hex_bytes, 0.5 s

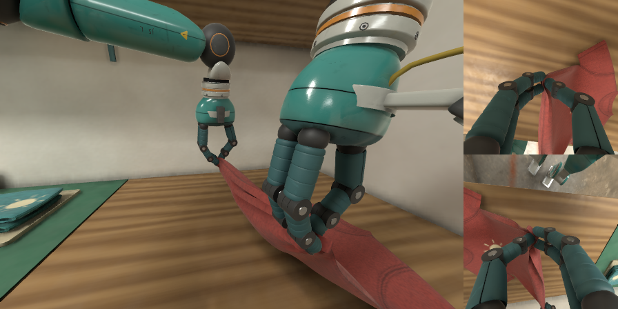R 65 105 125, -17 99 -2, -92 -16 -35, 0, tips 0 -18 143, 12 -5 144, -12 -5 144. L -42 105 383, -6 97 22, 94 -2 35, 0, tips 0 14 145, 12 -1 146, -12 -1 146. Base. Head 18 14. Camera 286, 0 25 97, 100 0 0

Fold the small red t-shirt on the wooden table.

7949594F16E479F863FFF8008008008008008008008008008EB7AF4DB7D598485CFFF800800800800800800800800800800800800800800
